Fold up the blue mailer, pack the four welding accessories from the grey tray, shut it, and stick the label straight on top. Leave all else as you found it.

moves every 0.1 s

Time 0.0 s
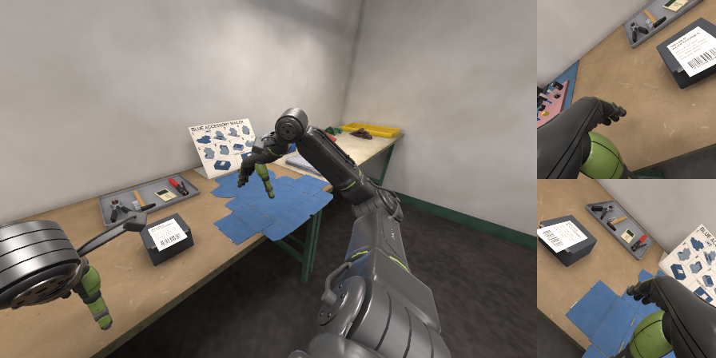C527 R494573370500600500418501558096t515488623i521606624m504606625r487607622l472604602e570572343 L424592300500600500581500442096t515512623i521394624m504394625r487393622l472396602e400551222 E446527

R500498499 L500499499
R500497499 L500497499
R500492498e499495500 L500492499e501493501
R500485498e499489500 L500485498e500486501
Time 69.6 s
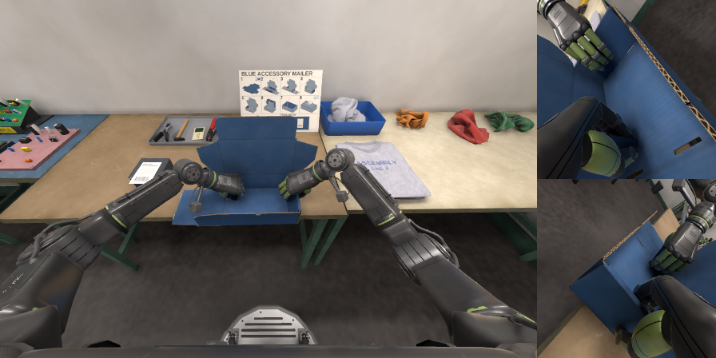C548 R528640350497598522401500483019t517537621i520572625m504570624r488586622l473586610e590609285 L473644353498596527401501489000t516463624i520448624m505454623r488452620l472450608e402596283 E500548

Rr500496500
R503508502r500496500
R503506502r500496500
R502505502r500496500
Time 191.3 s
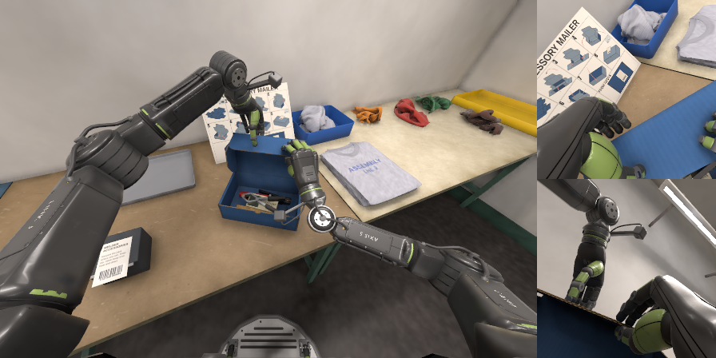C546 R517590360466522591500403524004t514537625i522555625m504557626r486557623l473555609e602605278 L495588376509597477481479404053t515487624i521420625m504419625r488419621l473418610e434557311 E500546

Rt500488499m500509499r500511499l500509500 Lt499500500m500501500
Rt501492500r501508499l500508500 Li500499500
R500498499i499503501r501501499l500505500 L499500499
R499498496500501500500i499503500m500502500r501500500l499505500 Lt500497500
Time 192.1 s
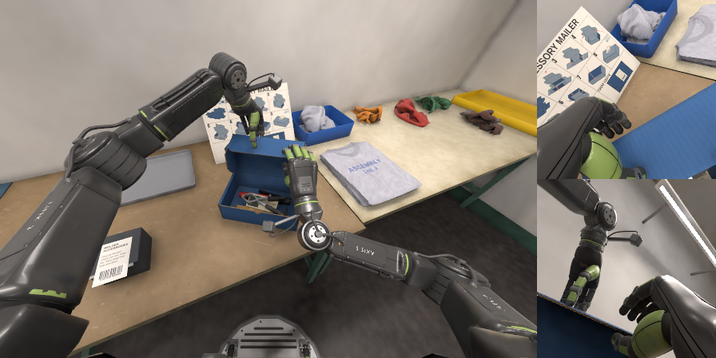C546 R517589349479526594504404528025t515527625i521567625m504567625r488568622l473570609e599610275 L495589373510597478481480404054t515489624i521420625m504420625r488419621l473418610e431558310 E500546

R530501476492506501500e521497482 L495517467503500500500t501493500i500502500m500501500
R542501483491503502500e536483478 L496520469502500500500t501499500i500498500m500498500r500498500l500498500
R549502487490501502500e544474474 L496521472504500499500t500503500i500495500m500497500r500497500l500497500
R550503488490500502500e545468471 L496520475508500498500t500504500m500497500
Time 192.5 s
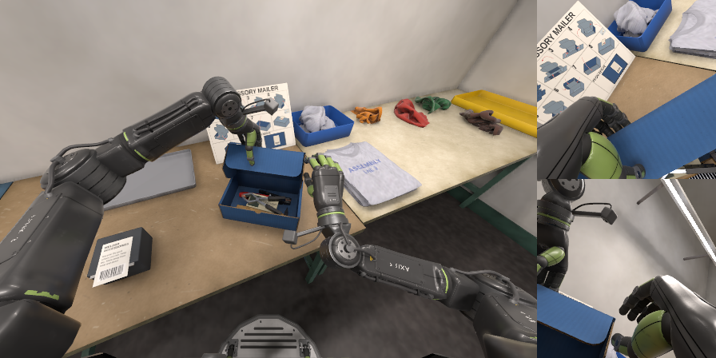C546 R534591341484538591508409540026t515526625i521567625m504567625r488568622l473570609e613605265 L493596361511598483481485403053t515487624i521420625m504419625r488418621l473416610e420565306 E500546

R548504489491501501500e541463471 L495518477513500498500t500502500
R546505492491503500500e535461473 L495517478516500497500
R545509498492506499500e528465476 L495517479517500496500
R545512504493508497500e521468481 L495518481517500496500
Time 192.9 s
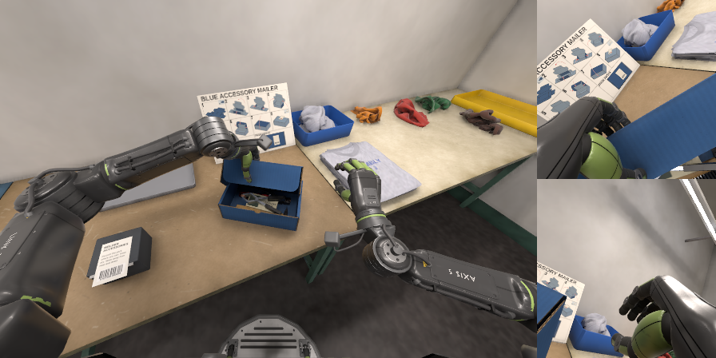C546 R554594338487550586510415551026t515526625i521567625m504567625r488568622l473570609e628589254 L492603353515599505480508402059t515491624i521418625m504417625r488417621l473415610e408573299 E500546

R545514507493508496500 L495518483517500497500t500497500
R542513506493508496500 L496520485517500497500
R526508503496506497500 L496521486516500497500t500496500
L496522486514500497500t500498500i500498500m500499500r500498500l500498500
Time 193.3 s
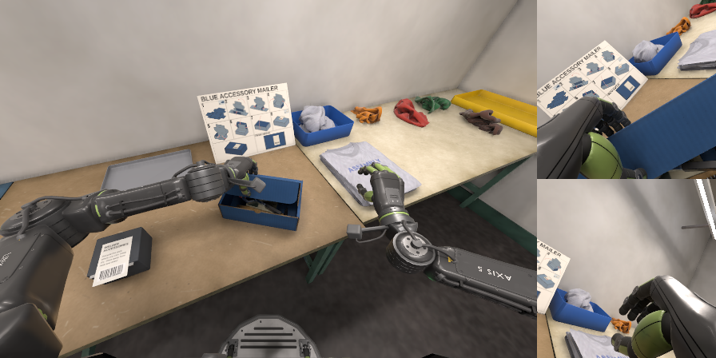C546 R571600341499558582512419557026t515526625i521567625m504567625r488568622l473570609e634578248 L490610347520594529481533407059t515491624i521417625m504417625r488417621l473415610e401582291 E500546

R500499500 L497524486508500499500m500499500e493517486
R499498499500500500500 L498526487500500501500t499499500i500497500m500498500r500498500l500498500
L498522489492499504500t499497500r500499500
R499499500 L499516490486499505500r500499500
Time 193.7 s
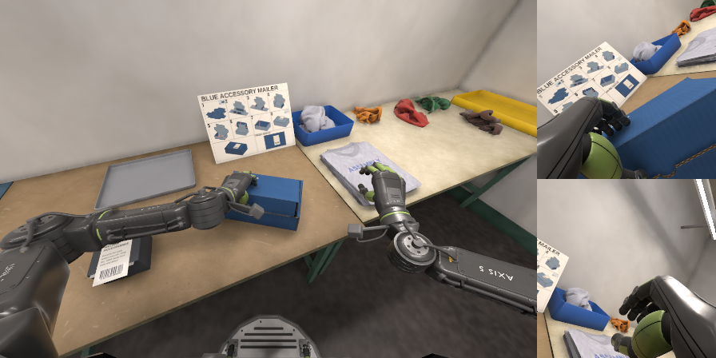C546 R572600341499558582512419557026t515526625i521567625m504567625r488568622l473570609e634578248 L490619342519593532481535408064t515492624i521414625m504412625r488414621l473412609e401587288 E500546

L499511492483499505500t500499500
L499508494482500504500t500501500i500501500m500504500
L499506496482500503500m500505500l500499500
L499506497484500503500m500505500
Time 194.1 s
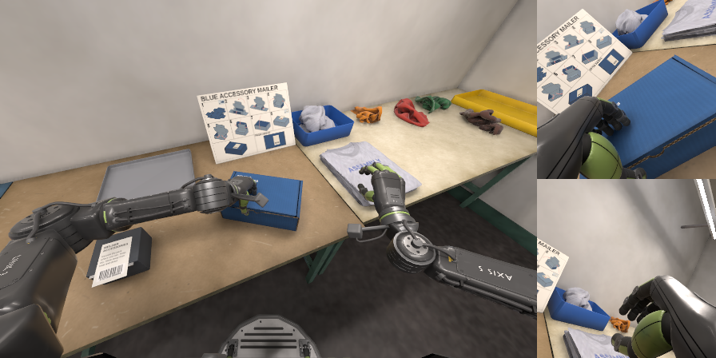C546 R572600341499558582512419557026t515526625i521567625m504567625r488568622l473570609e634578248 L489624338512599507480509402062t515491624i521415625m504413625r488414621l473412609e403584292 E500546

L499504499490500502500m500504500l500501500
Lm500503500l500501500
hold
Lm500503501l500501500
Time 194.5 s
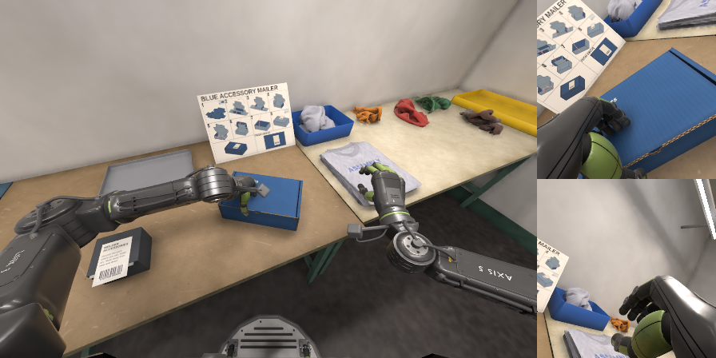C546 R571600341499558582512419557026t515526625i521567625m504567625r488568622l473570609e634578248 L489624338510599499480501402062t515491624i521415625m504414625r488414621l474416610e405583293 E500546

Ll499497499
hold
R498499499
R497499499
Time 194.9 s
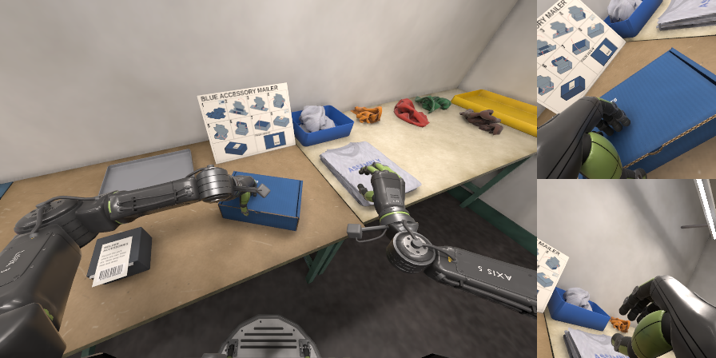C546 R571600341499558582512419557026t515526625i521567625m504567625r488568622l473570609e634578248 L489624339510599499480501402062t515491624i521415625m504415625r488414621l474416611e405583293 E500546

hold
hold
hold
R499498504494495498500t500501499r500499500l500499500 L496490499504500499500t501497500i500501500m500502500r500503500l499498499e494494498
R498497510488491495500t500502499m500501500 L492478501509500498500t501492500i500504500r500505500l499501499
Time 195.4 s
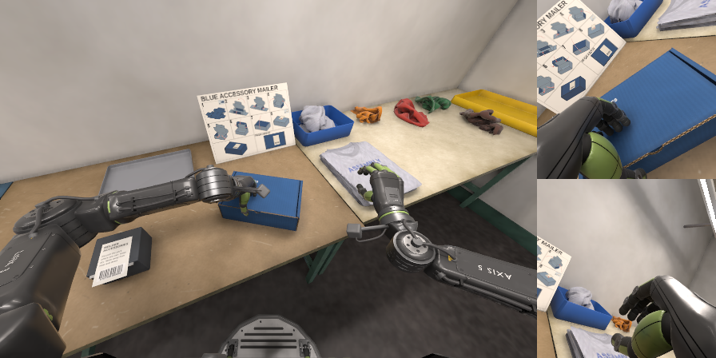C546 R571600341497561579509421561026t515526624i521567625m504567625r488568622l473570609e634577248 L489623338511599501480503402061t515491624i521415625m504416625r488414621l474417611e404582293 E500546

R498495512486489494500t500501500i500499500m500499500 L486474502513500498500t501483499i500509500m500504500l499501498
R498496511486489495500t500499500i500501500m500501500r500498500l500498500 L480480501514499498500t501481497i500511499m500505499r500505500l499501498
R498495511486489495500t500503500i500498500m500499500r500499500 L473489499516497499500t500499500i500501500m500501500
R497495511486489495500t500502500i500498500m500498500r500498500 L468495497517496500500t500497500i500504500m500504500r500504500l499502499
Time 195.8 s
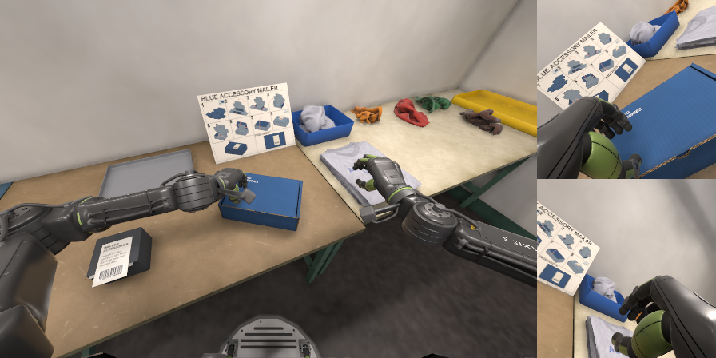C546 R570600346491576564492436576025t515527624i521567625m504567625r488566622l473568609e636570249 L481615340512597522482524405037t516474623i521425625m504420625r488421621l473419609e395581286 E500546

R498496511486489495500t500505499m500499500r500499500 L465498497517495500500t499508502i500500501r500503500
R498497512486489495500t500501500i500498500m500497500r500499500l500499500 L465499497517495500500t499503501i500503500m500505500r500504500l500504500
R497497512486488495500t500503499m500499500r500499500 L466499497517495500500t500501500m500500501e477499467
R496497512485488496500t500500501m500498500r500499500l500498500 L466499497518495500500t500494499i500503499m500501500r500504500l500504500
